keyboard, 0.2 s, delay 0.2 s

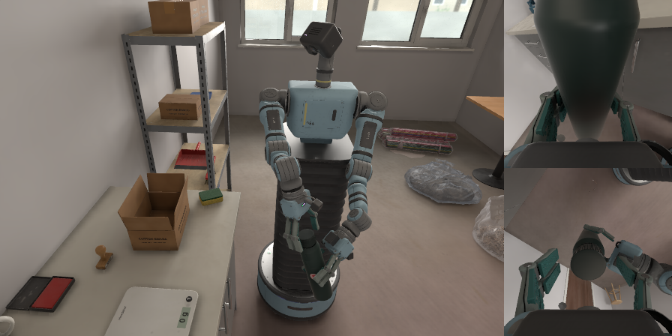R 166 642 640, 29 94 -17, 67 -8 73, 95. L 200 774 613, -69 53 -50, -41 29 87, 61. Camera 1695, 0 53 85, 100 0 0

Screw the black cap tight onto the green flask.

R> r1 k3 q11 j2 L> x21
